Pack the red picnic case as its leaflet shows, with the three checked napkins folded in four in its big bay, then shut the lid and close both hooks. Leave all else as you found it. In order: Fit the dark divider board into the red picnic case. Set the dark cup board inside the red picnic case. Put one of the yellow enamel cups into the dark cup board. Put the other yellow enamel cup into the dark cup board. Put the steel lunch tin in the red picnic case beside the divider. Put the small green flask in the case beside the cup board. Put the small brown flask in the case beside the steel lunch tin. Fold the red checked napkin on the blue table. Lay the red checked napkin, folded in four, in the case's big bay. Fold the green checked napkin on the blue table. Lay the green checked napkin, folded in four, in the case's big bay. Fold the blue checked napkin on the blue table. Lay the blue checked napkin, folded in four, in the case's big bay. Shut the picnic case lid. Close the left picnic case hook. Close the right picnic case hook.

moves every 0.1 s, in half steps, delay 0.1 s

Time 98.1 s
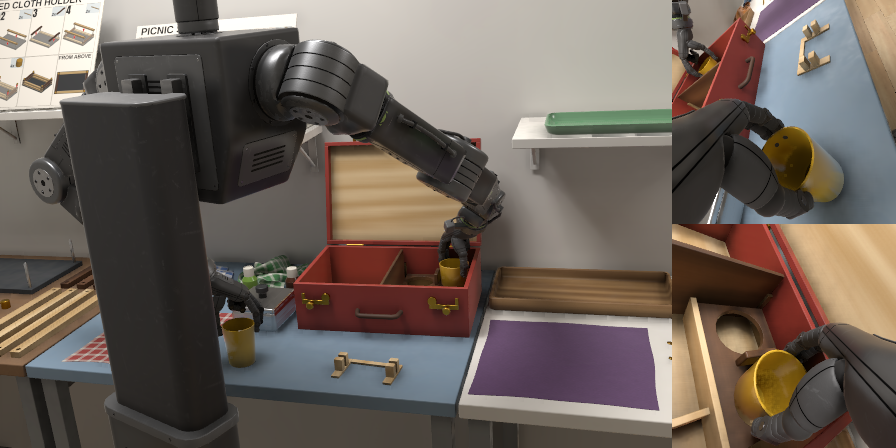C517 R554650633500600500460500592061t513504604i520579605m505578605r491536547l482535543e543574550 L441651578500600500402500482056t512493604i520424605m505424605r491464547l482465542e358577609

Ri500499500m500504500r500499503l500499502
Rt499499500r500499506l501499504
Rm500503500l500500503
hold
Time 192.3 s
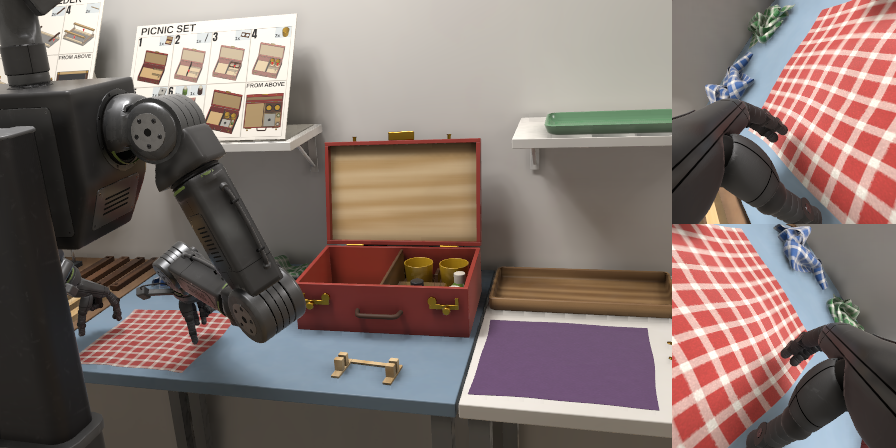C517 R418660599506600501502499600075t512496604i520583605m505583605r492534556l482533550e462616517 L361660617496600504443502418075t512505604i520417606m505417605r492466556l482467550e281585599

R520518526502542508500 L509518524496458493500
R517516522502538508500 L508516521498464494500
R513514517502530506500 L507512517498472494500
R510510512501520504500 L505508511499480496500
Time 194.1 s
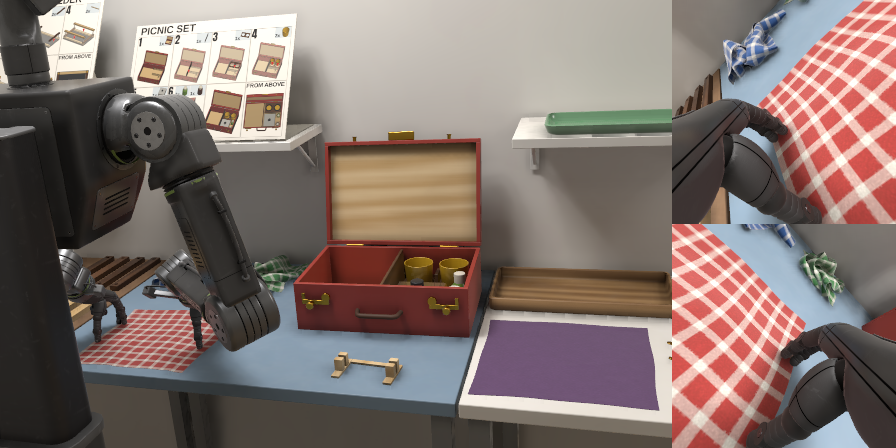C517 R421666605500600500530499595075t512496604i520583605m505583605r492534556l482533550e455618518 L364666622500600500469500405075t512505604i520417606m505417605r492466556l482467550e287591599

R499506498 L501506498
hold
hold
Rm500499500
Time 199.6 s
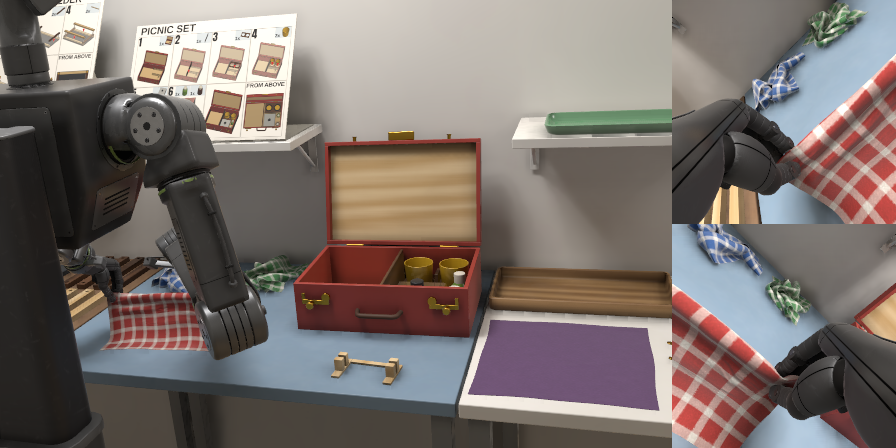C517 R428645602503599511530489595000t513536602i519545605m505544604r492536547l482535542e453617507 L372645619504599512469512406000t514465603i519453606m505455605r492464547l482465543e288595596

R554462478508502498500 L547464483508498500500i498512495e562624324
R550466480508500498500 L537468485508496500500e570596345
R541472484 L528476488506496500500e563564384
R530480487504500499500 L523484492e550542421
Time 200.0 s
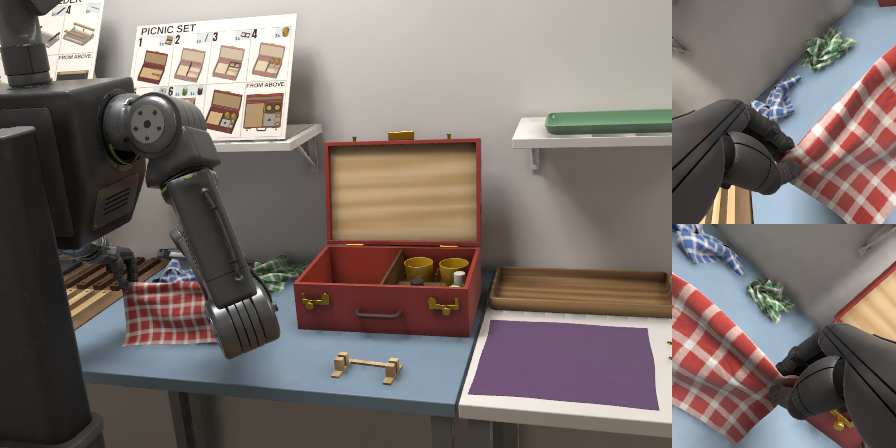C517 R436639599504599515530484594000t513536602i519545605m505544604r492536547l482535542e459613502 L381639617506599515469516406000t514465603i520453606m506455605r492464547l482465543e298612572

R519488493 L513490494e531522454
hold
L501498498502500499500
hold
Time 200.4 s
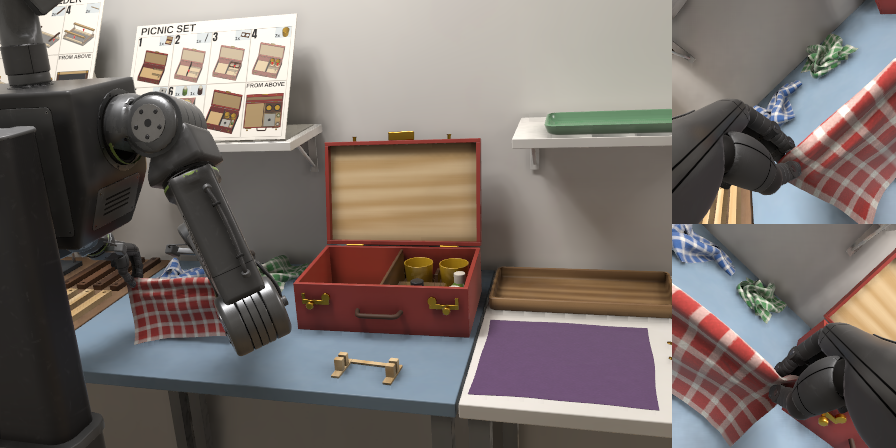C517 R440637598504599516530483594000t513536602i519545605m505544604r492536547l482535542e461612501 L383637616505599516470517406000t514465603i520453606m506455605r492464547l482465543e302615566

hold
hold
hold
hold
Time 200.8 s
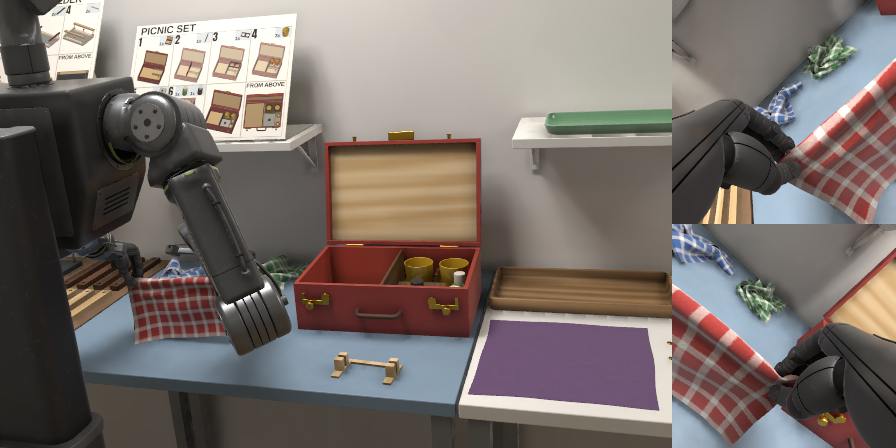C517 R440637598505599516530483594000t513536602i519545605m505544604r492536547l482535542e461612501 L383637616505598516470517406000t514465603i520453606m506455605r492464547l482465543e302615566

hold
hold
hold
hold
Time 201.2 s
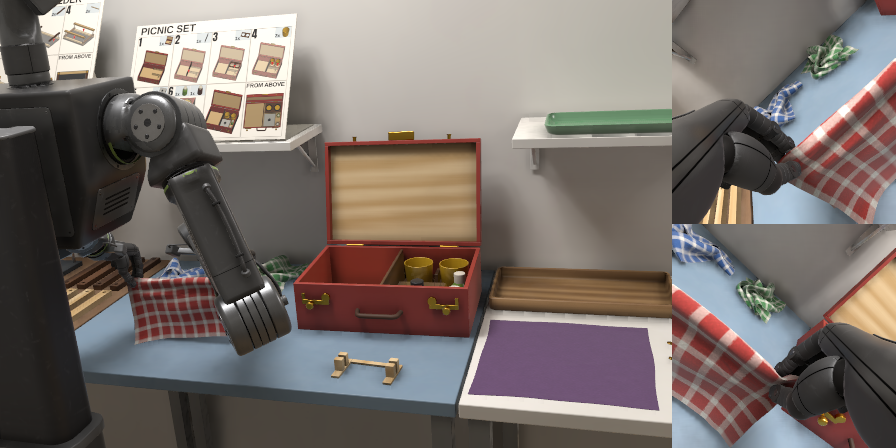C517 R440637598505599516530483594000t513536602i519545605m505544604r492536547l482535542e461612501 L383637616505598516470517406000t514465603i520453606m506455605r492464547l482465543e302615566

R501500504 L501500504
R503502510 L503500510e513508494
R506504521496500501500 L508504521498500501500e526514489
R511510530494500502500 L511508532494500502500e537518485
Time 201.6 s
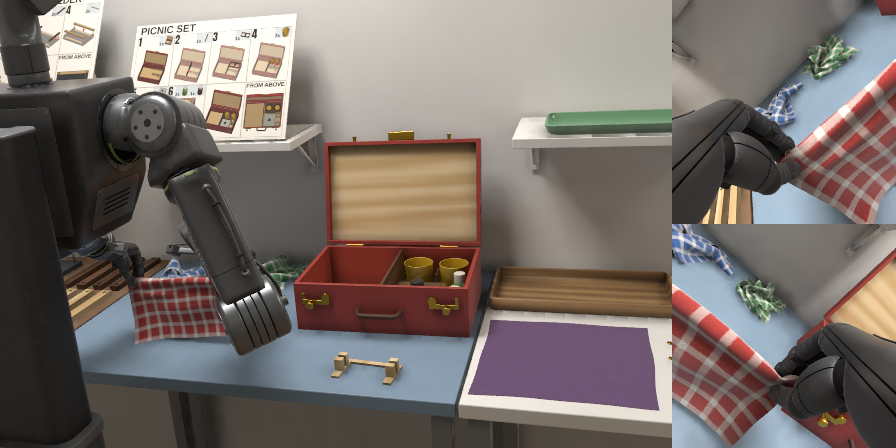C517 R440638599504599516530484594000t513536602i519545605m505544604r492536547l482535542e461612502 L383638617505599516470517406000t514465603i520453606m506455605r492464547l482465543e303616566

R514516542490500503500 L513514544492500502500e549518488
R515524546488500503500 L514520550488500503500e555518495
R516530549487500504500 L515528552487500504500e558518498
R516534548485500504500 L514534550485500504500
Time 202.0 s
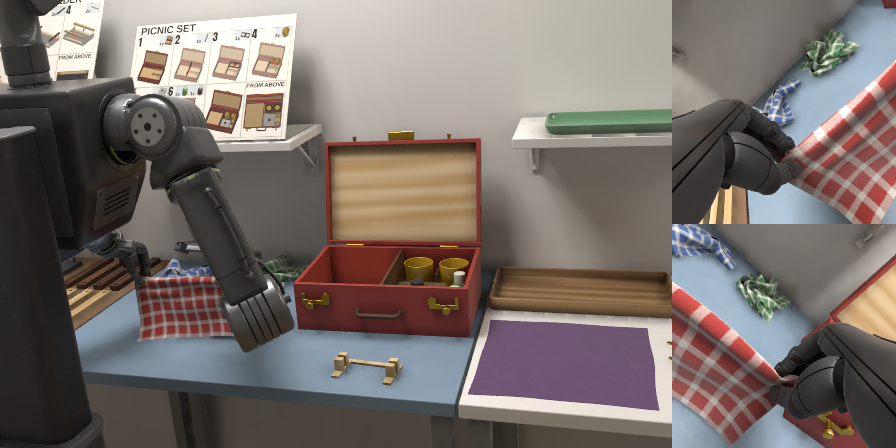C517 R442641606503599510530489595000t513536602i519545605m505544604r492536547l482535542e462615510 L385640624504599511469511405000t514465603i520453606m506455605r492464547l482465543e311618564

R516538548485500504500 L516538548485500504500
R513538546483500505500 L516540548485500506500
R513540546483500505500 L515540546483500507500
R513540544483500507500 L513540546483500507500
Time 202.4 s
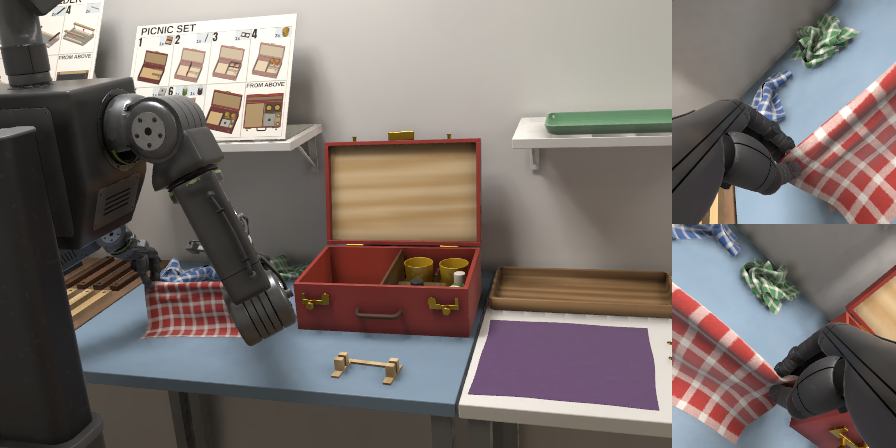C517 R445647613500600501530499595000t513536602i519545605m505544604r492536547l482535542e462616520 L388647632501600502469502405000t514465603i520453606m506455605r492464547l482465543e318620569

R513540544481500507500 L513540546481500505500
R514540544481500507500 L515542546481500505500
R514542544479500506500 L514544544479500506500
R514544542479500506500 L514544544477500507500e535488559
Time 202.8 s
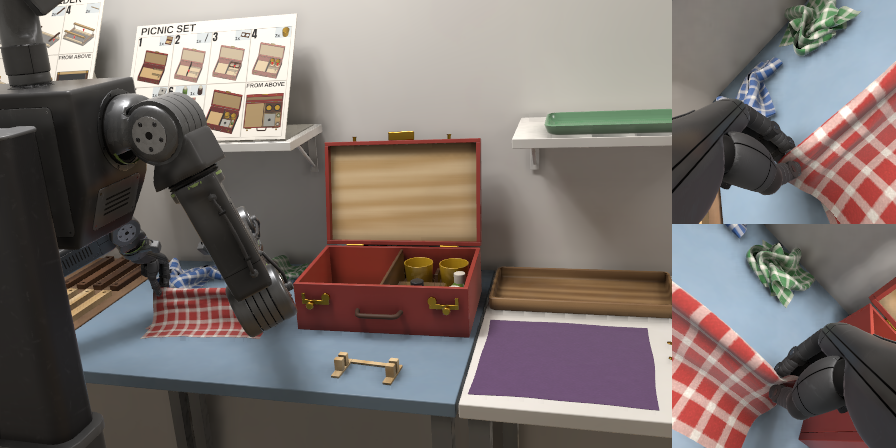C517 R447654620497599491530510595000t513536602i519545605m505544604r492536547l482535542e461617529 L390654639497600492469491405000t514465603i520453606m506455605r492464547l482465543e324619576

R511546540477500507500 L512546542477500507500e532484562
R511546538477500507500 L511546540475500507500e528480569
R510544535477500507500 L510546535477500507500e525478566
R508540529479500506500 L508542529479500506500e525478557
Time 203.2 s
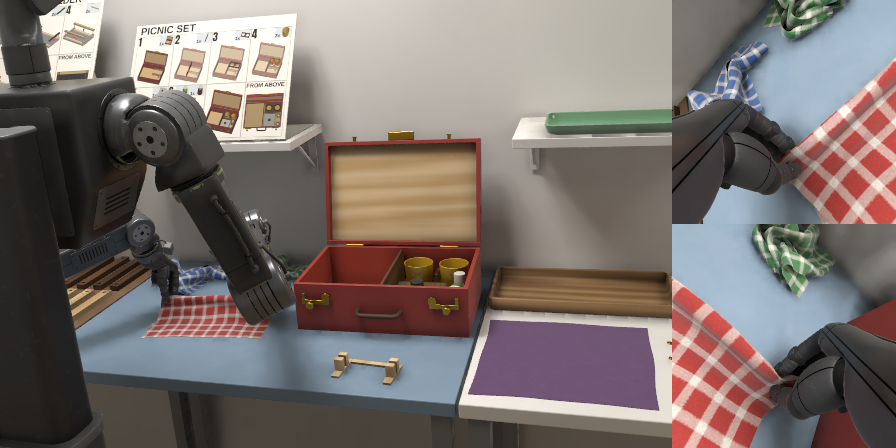C517 R449661626493597478530523593000t513536602i519545605m505544604r492536547l482535542e460616539 L392661645493597478470477407000t514465603i520453606m506455605r492464547l482465543e328617586

R506532521485500506500 L506532521485500504500e519482546
R504522513489500505500 L504522513488500503500e512484534
hold
R501504502 L499504502
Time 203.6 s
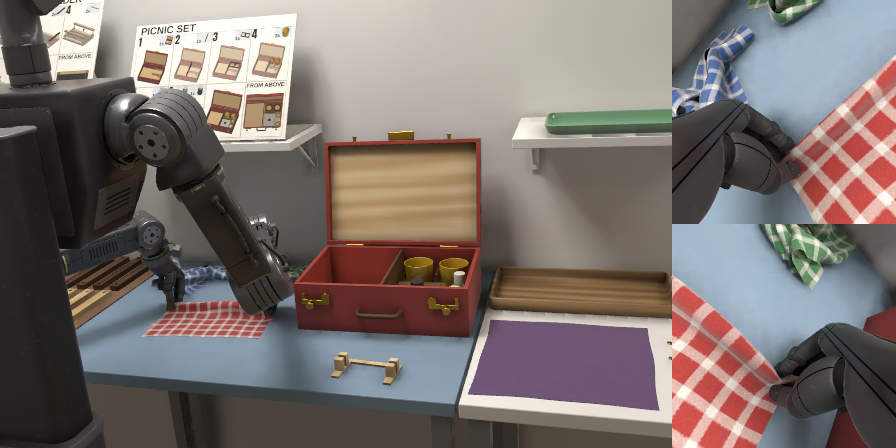C517 R449666629490595471529531591000t513536602i519545605m505544604r492536547l482535542e459615545 L393665647491595471470470409000t514465603i520453606m506455605r492464547l482465543e330614592

hold
R499500498
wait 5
L498500499
hold
hold
Rt501512495i499492496m499494497r500500501l500500501 Lt501485494i498509496m498507496
Rt500500499i500501499m500503500r500500503 Lt499497498i499501498m499498499r500500502l501501503
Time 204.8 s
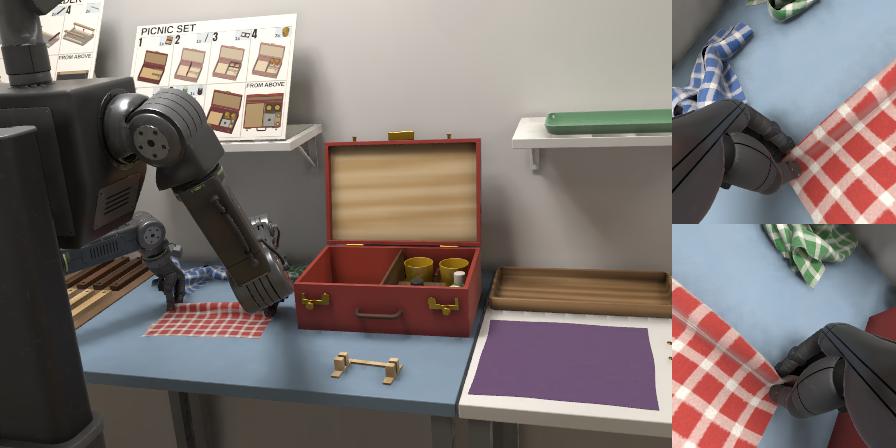C517 R449666629490595470529531591000t513536602i519545605m505544604r492536547l482535542e459615546 L393666648491595471470469410000t514465603i520453606m506455605r492464547l482465543e330614592

Rt500487502i501511500m500513501r500498506l501498504 Lt499511501i500490500m500488501r500503505l501502506
Rt499482502i500515500m501516501r500498507l501498506 Lt499516501i500487500m500486500r500501504
Rt499483502 Lt499517502i500488501m500488501
Rt500491501i500510501r500499503 Lt499509501r500500502
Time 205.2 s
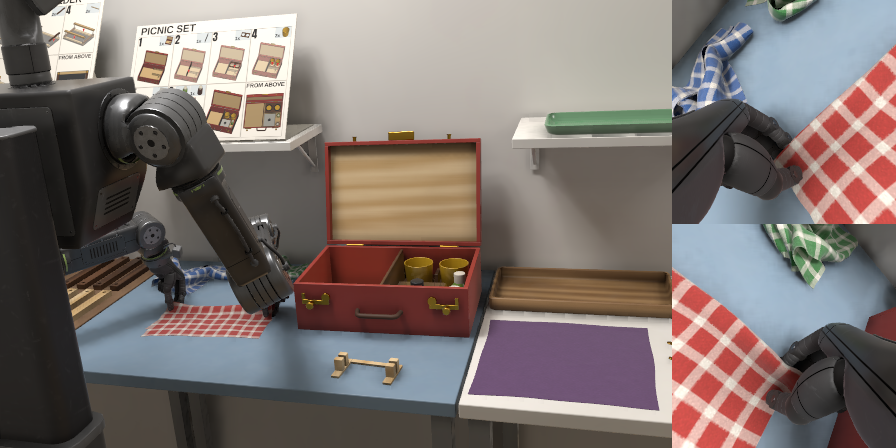C517 R449666629490595471529531591019t513524604i520554604m505556605r492534553l482533548e459615546 L393666648491595471470469410019t513476604i520445605m505443605r492466552l482467548e330614592

Rt500497500i500507501m500504501l500500502 Li500494500l500500501
Ri500507501m500504501r500500501 Lr500500502l500500501
Ri501507501 Li500495500r500500502
Ri501507501 Li501495501
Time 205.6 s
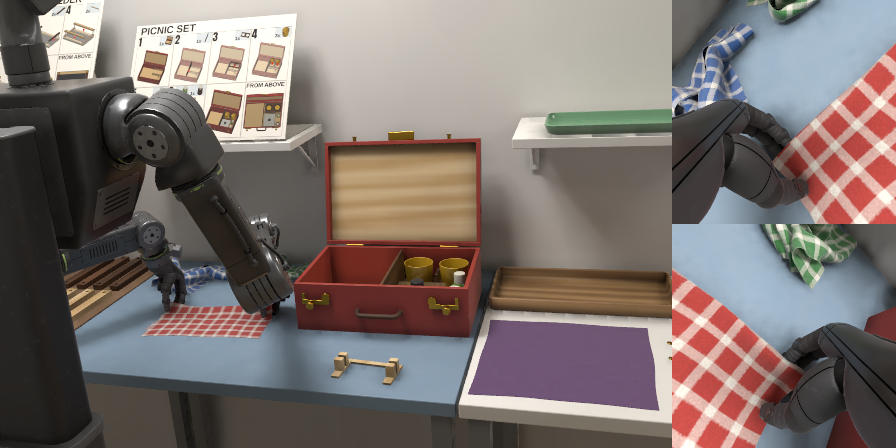C517 R449666629490595471529531591028t513519604i519558605m505560605r492534556l482533550e459615546 L393665648491595471470470409029t512482605i519441605m505441605r492466554l482467550e330614592

Ri501507501 Lm500498500
Ri501507501m500503501 Lr500500501
R500502500i501508501 L500500500
R501502502 L501500502
R501500504 L501498504i501495501m500501500
R502500506 L502496506m500501500
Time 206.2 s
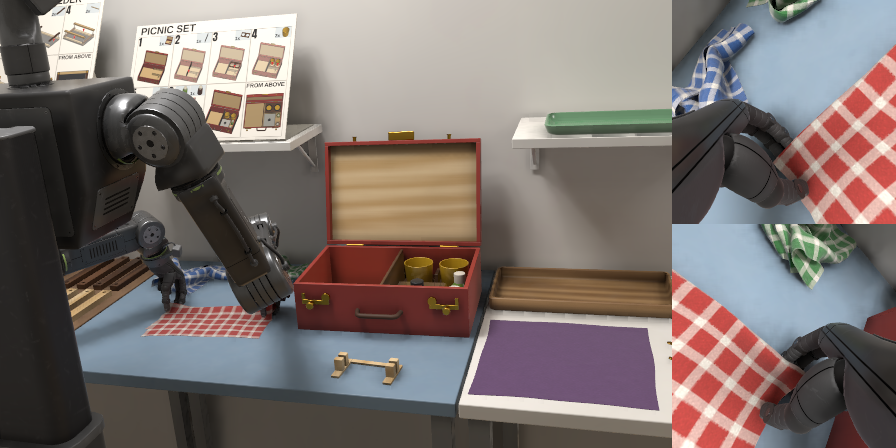C517 R450665629490595471529531591029t513518604i520560605m505561605r492534556l482533550e459615546 L393665648491595471470470409030t512482605i520440605m505439605r492466555l482467550e330614592

R502498506m500502501 L502496506
R502496508i502507501 L504494507
R503494510 L505492509
R503490512i501505501 L503488512i500499500e503492518
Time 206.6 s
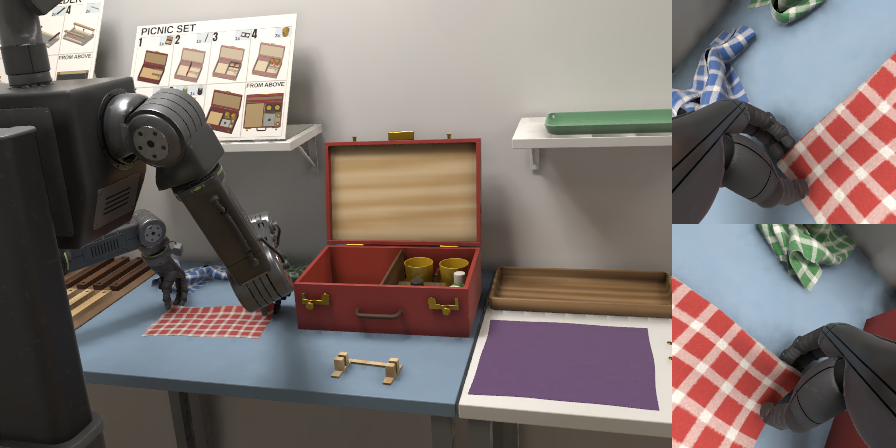C517 R450665630490595471529531591032t512518604i521563605m505562606r492534556l482533550e459615547 L393665649491595471470469410032t512482605i521436606m505440605r492466555l482467550e331613593

R503484510i500503501m500499499 L503482510i499503500e496488524
R502476508i500499500m500498499 L500476508e493486525
R500468506i499495499e518488513 L501470504i500503499e487482529
R499462504i499494499e544476515 L499464502e483478534
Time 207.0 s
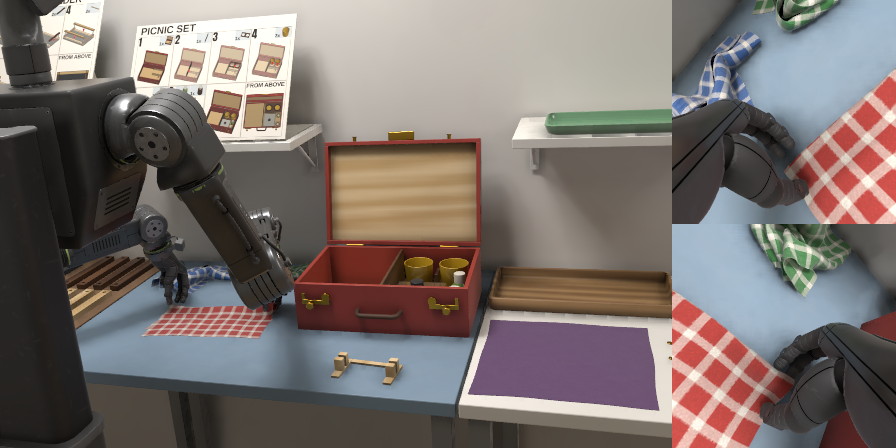C517 R450662632490595470529531591031t512518604i521564606m505561605r492534556l482533550e460614549 L394662651491595471470469409030t512482605i520439606m505440605r492466555l482467550e330612597

R501464502e559468517 L500464500i500501500e476474540
R501468498e563466516 L500466500e473468545
R501476498e549472513 L499474498e478472540
R501484496 Le485480527
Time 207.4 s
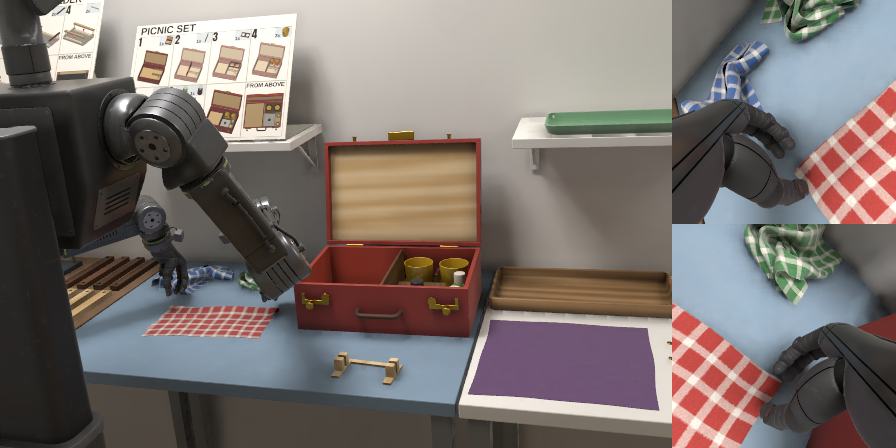C517 R451657632490595471529531591029t512518604i520560605m505561605r492534556l482533550e468609551 L394657651491595471470470409030t512482605i520440606m505440605r492466555l482467550e326608603

hold
hold
hold
hold
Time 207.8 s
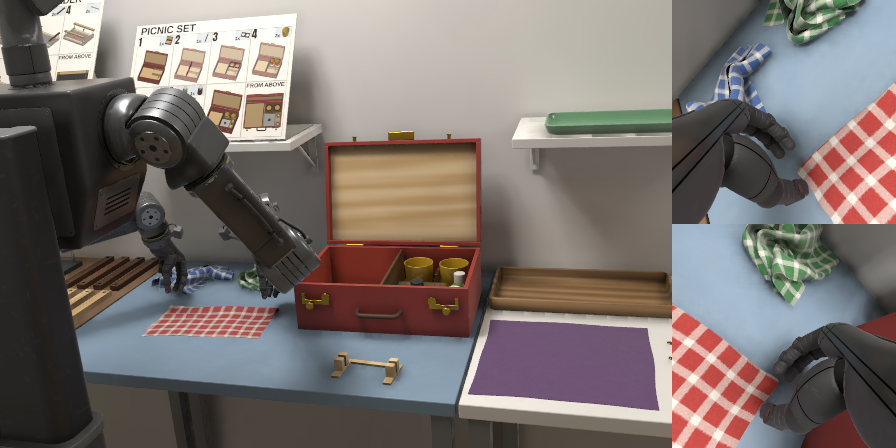C517 R451656632490595470529531591029t512518604i520560605m505561605r492534556l482533550e470608551 L394656651491595471470469410030t512482605i520440606m505440605r492466555l482467550e325606604

L499500496
L500502492502500499500e495494505
L499506484504500499500e489494505
R498498499 L500510477506500498500e484496502
L500514469508500498500e483504492
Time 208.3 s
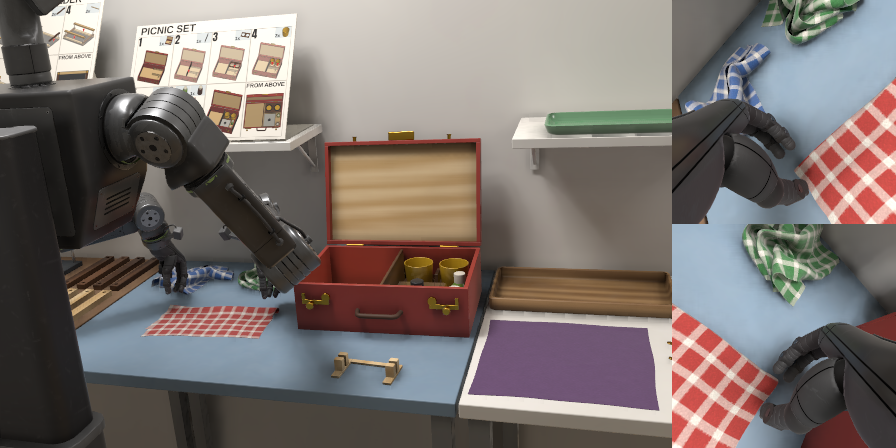C517 R451656632490595470529531591029t512518604i520560605m505561605r492534556l482533550e470608551 L394656649491596472470471409030t512482605i520440606m505440605r492466555l482467550e323606605

L500518463508500498500
L501518460510500497500
L501520458510500497500
L501522460510500497500
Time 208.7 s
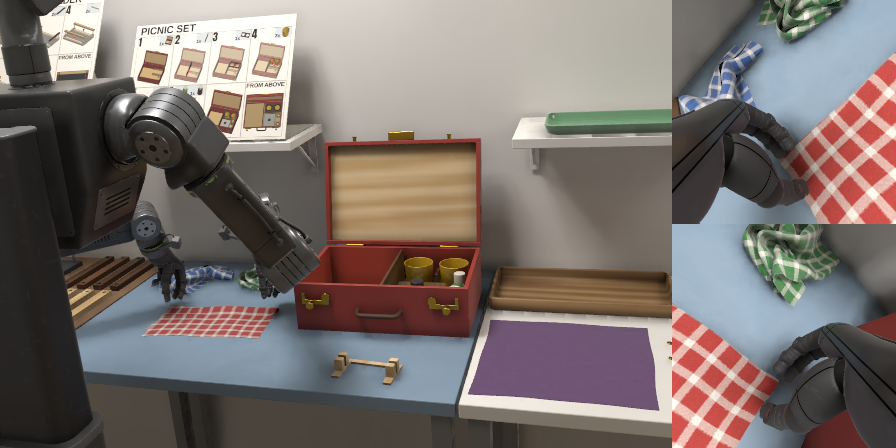C517 R451656632490595470529531591029t512518604i520560605m505561605r492534556l482533550e470608551 L394659644492597477470476408030t512482605i520440606m505440605r492466555l482467550e321608602

L500524465507500496500
L501526473
L499528482
L499524490502500499500
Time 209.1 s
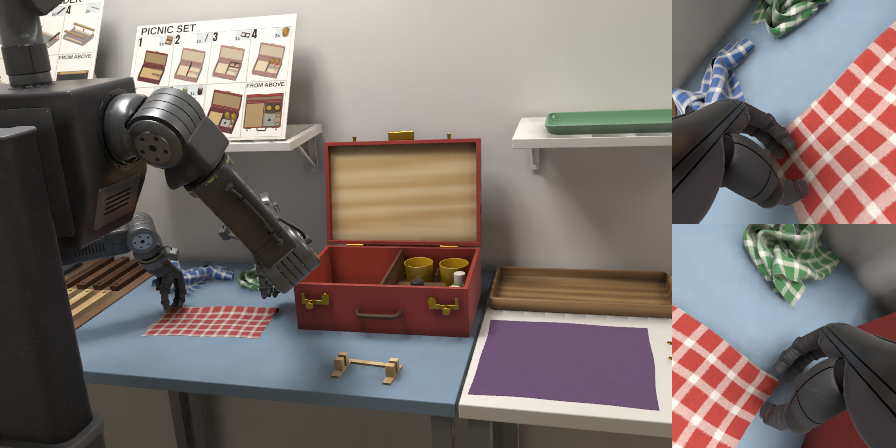C517 R451656632490595470529531591029t512518604i520560605m505561605r492534556l482533550e470608551 L394663640494598480470479407030t512482605i520440606m505440605r492466555l482467550e320610598

L500518494
hold
hold
hold
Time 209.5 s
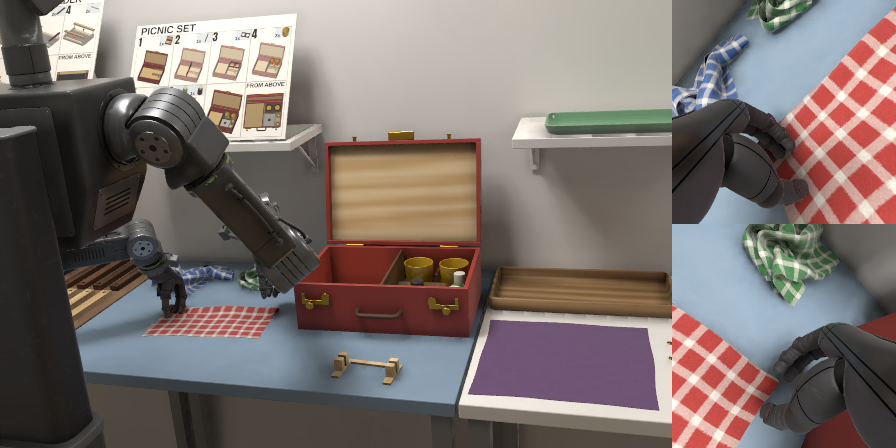C517 R451656632490595470529531591029t512518604i520560605m505561605r492534556l482533550e470608551 L395666639494598480470480407029t512482605i520441605m505440605r492466555l482467550e320610597

L498502499
L499502502
L500502506i500499500
L503502510
L504500513
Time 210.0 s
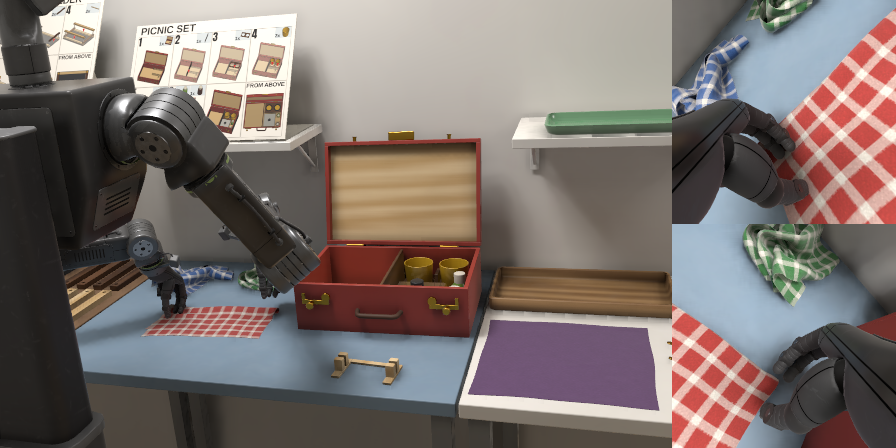C517 R451656632490595470529531591029t512518604i520560605m505561605r492534556l482533550e470608551 L395666640494598480470480407028t512482605i520442605m505441605r492466555l482467550e320610597

L504500515i501497500
L505500517
L505500517i501496501m500499501
L505500517
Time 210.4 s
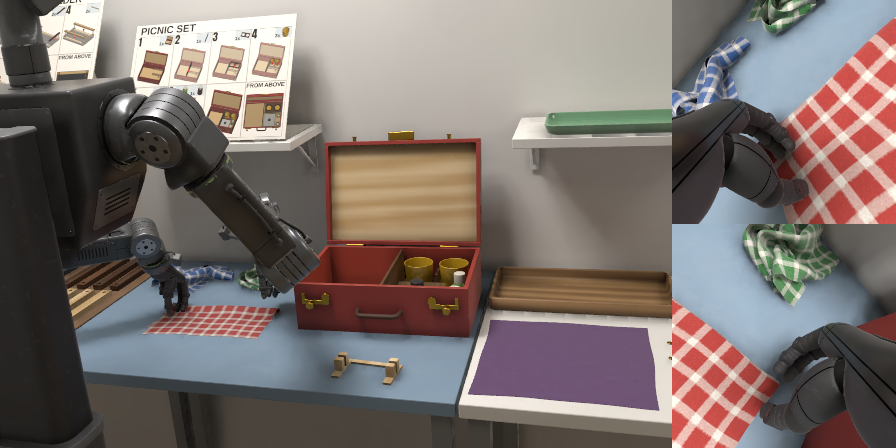C517 R451656632490595470529531591029t512518604i520560605m505561605r492534556l482533550e470608551 L396666643494598480470479407029t512482605i520441605m505441605r492466555l482467550e322610599

L505500517m500498501
L505500517i500496501
L502502516
L501502512
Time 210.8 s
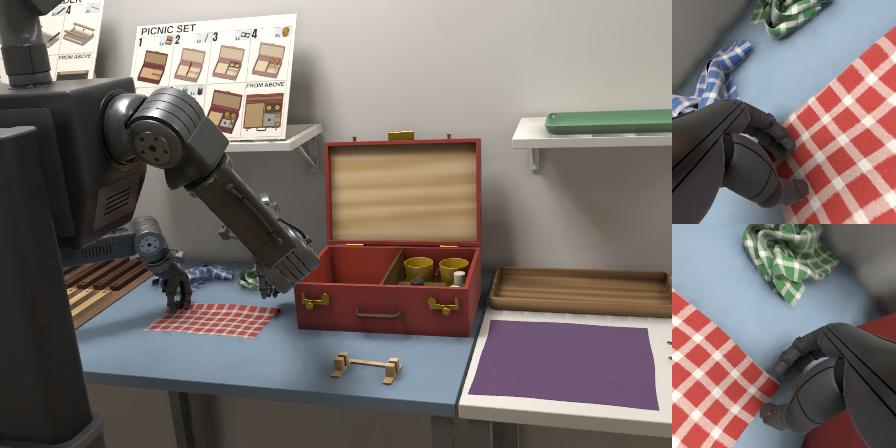C517 R451656632490595470529531591029t512518604i520560605m505561605r492534556l482533550e470608551 L397666645494598480470479407030t512482605i520440605m505440605r492466555l482467550e324609600

L500502508
Lm501499500
hold
hold
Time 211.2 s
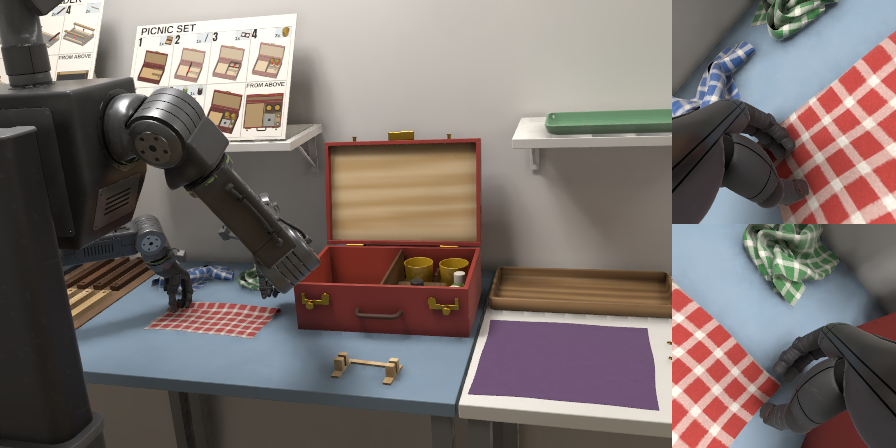C517 R451656632490595470529531591029t512518604i520560605m505561605r492534556l482533550e470608551 L397666647494598481470480407030t512482605i520440605m506439605r492466555l482467550e324609600

Li500496500m500499500
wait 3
R498498501502496499500t500496500i500504500m500504500 L499496498500502500500t500502499i500494500m499497500
R494498502502492499500t500491500i500509500m500509500e512490505 L499488498502508499500t500508500i500488500m499490500
R490500503504484501500t500489500i500511500m500511500e523484506 L499474496506516498500t500511500i500483500m499485500
R485500504507478502500e530476510 L500464494507524496500m500491500
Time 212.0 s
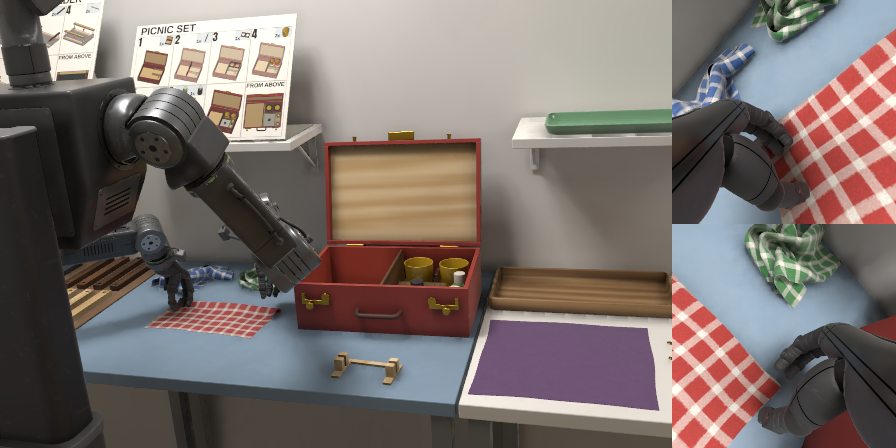C517 R450656632491595471526530592045t512511604i520568605m505568605r492534556l482533550e471607551 L397664647494598482467480408047t512488605i520428605m505430605r492466555l482467550e323608601

R479498506509470502500e534474509 L503462489509534495500i500498500m500497500
R476498509511464503500e527478509 L508468483509540493500i500504500m500501500
R476498509513460502500 L510478478507544494500i500505500
R474500510514460504500 L515486473505546495500m500501500
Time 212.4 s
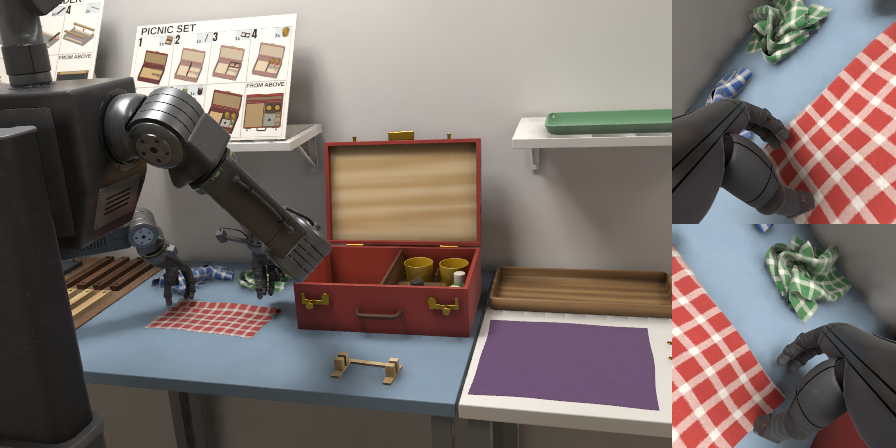C517 R447656634495597475509526596052t512507604i520572605m505572605r492534556l482533550e476604552 L398659645493599487449486415054t512493605i520427605m505427605r492466555l482467550e319607602

R474500510514458504500 L517492470505548495500
R474498510514458504500 L517494470504548493500
R474498511513458502500e497500503 L517496470504548493500
R472498510513458502500 L517496470502546493500
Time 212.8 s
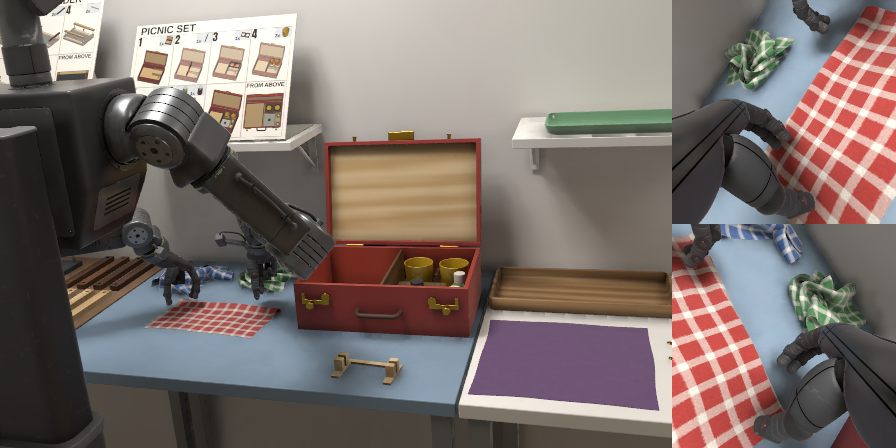C517 R443656636498598481487519597052t512507604i520572605m505572605r492534556l482533550e477603553 L401658641493599492429489430053t512493605i520428605m505428605r492466555l482467550e316605603

R472500510513458502500 L517496470502546493500
R474500510514458504500 L515496471503546495500e491480521
R474500511514458504500 L515496471505548495500
R476500511514460504500 L517496470504548493500
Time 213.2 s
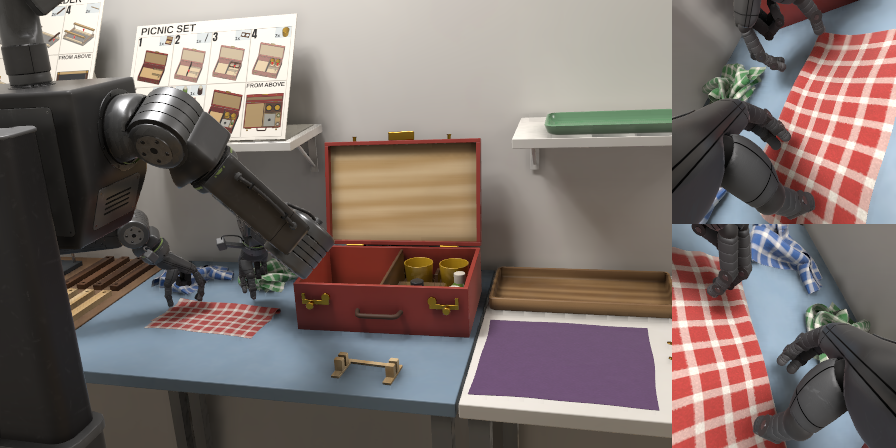C517 R439656638500599487465512593052t512507604i520572605m505572605r492534556l482533550e477603554 L403658637495600495414493450053t512493605i520428605m505428605r492466555l482467550e314602606

R474500510513460502500 L517496470504548493500
R474500510513458502500 L517498470502546493500
R474500510511458503500 L517498470502546493500
R472504510511458503500 L517500472503546495500
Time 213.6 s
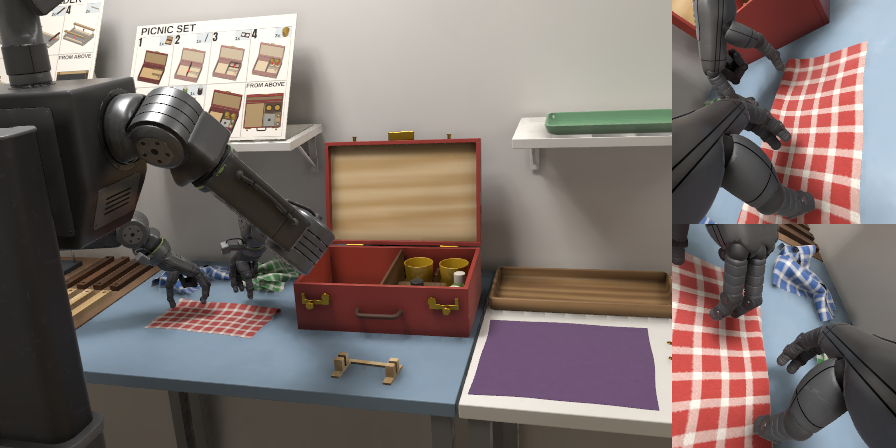C517 R435657640501600494445505583052t512507604i520572605m505572605r492534556l482533550e477602556 L406658632497600498404497473053t512493605i520428605m505428605r492466555l482467550e314600609

R472506510509458504500 L518500474503548495500
R471508508509456504500 L518504474503548495500
R469512507505456503500 L520506476501548496500
R469514507505456503500 L520510476501548496500
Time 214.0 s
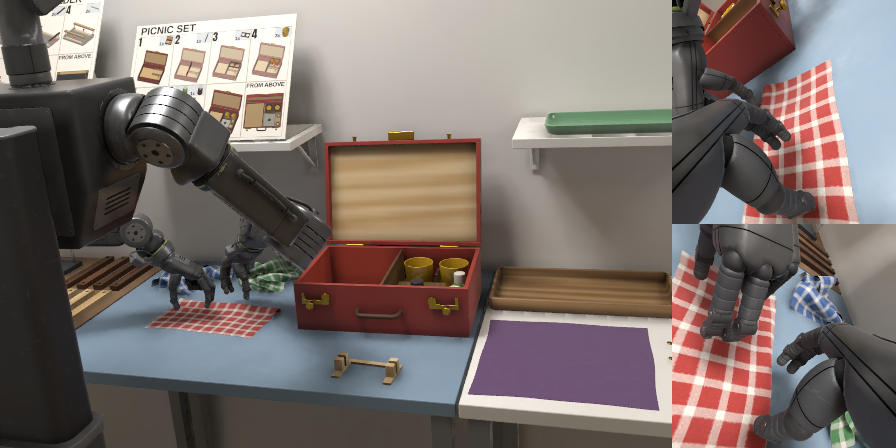C517 R431658642500600499427501569052t512507604i520572605m505572605r492534556l482533550e475601560 L409658628499600500400499498053t512493605i520428605m505428605r492466555l482467550e316598612

R469516507502456501500 L523514477501548498500
R469518507502456501500 L523516479501548498500
R471518506502460499500 L522516481500544500500
R473516506500464500500 L520516482500540500500
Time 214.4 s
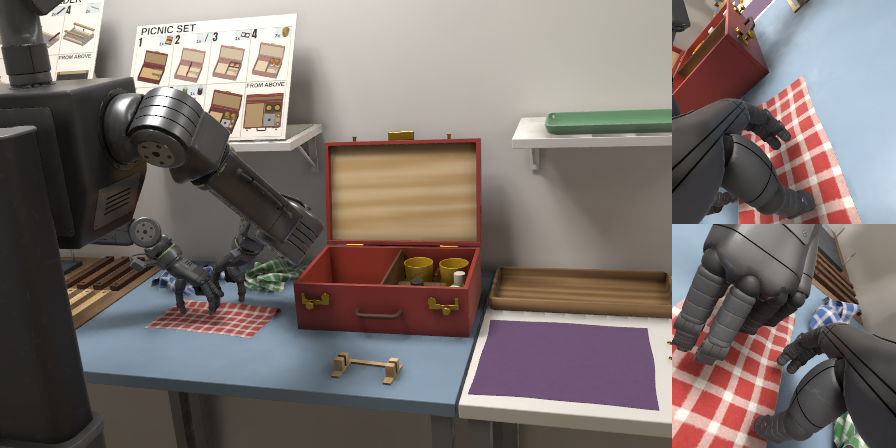C517 R426661643499600500413499550052t512507604i520572605m505572605r492534556l482533550e471600565 L413661625500600500403500524053t512493605i520428605m505428605r492466555l482467550e322597614

R478512504500472500500 L515512487500530500500
R484508502500480500500 L511508488500522500500
hold
hold
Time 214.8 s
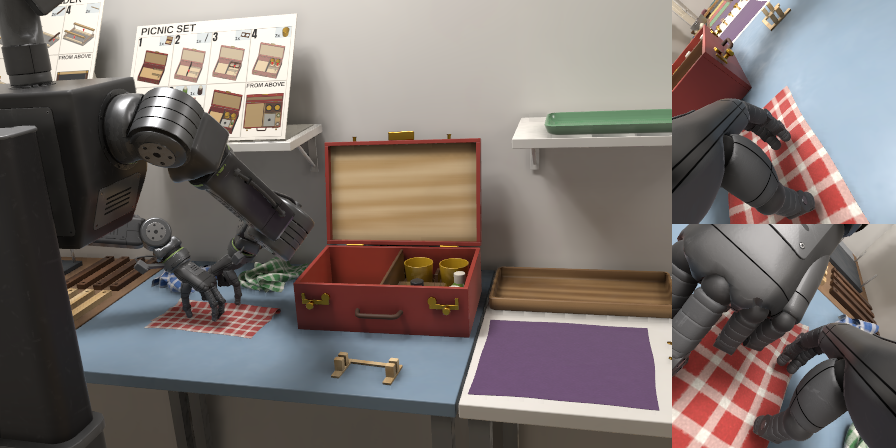C517 R423663644499600500408499538052t512507604i520572605m505572605r492534556l482533550e467600569 L415663624500600500407500537053t512493605i520428605m505428605r492466555l482467550e326597615

hold
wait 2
R499500498 L498502499
R499502498
R499506496 L498506499
